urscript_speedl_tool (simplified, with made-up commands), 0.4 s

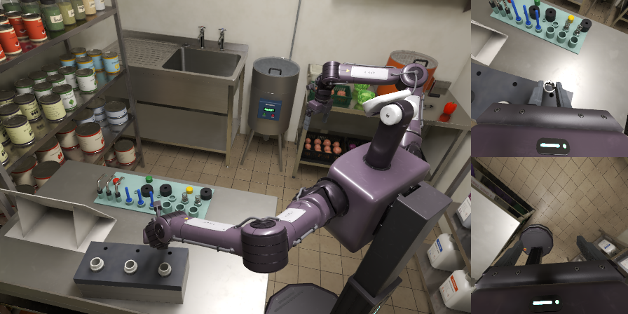R 412 754 1200, 0 100 0, 82 0 57, 110. L -193 890 652, -10 82 57, 99 0 17, 24. Base. Camera 1109, 4 63 78, 100 -6 0

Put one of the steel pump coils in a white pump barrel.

right: speedl(in_tool([0.000, 0.000, 0.000, 0.00, 0.00, 0.00]), a=5)
right: rq_move(0)
left: speedl(in_tool([-0.132, -0.006, -0.132, -0.04, 0.01, 0.06]), a=5)
left: rq_move(210)
set_base([0.000, 0.000, 0.000])
